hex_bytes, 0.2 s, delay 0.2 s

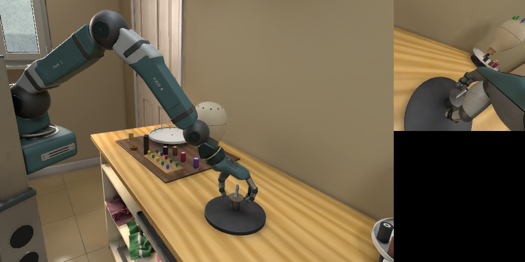R 134 439 704, 7 99 8, 96 -4 -28, 58, tips 15 11 124, 24 82 125, 6 85 125. Camera 1308, 1 32 95, 100 -3 0

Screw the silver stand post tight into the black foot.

7F880280380F71B6AD6CA800800800800800800800800800
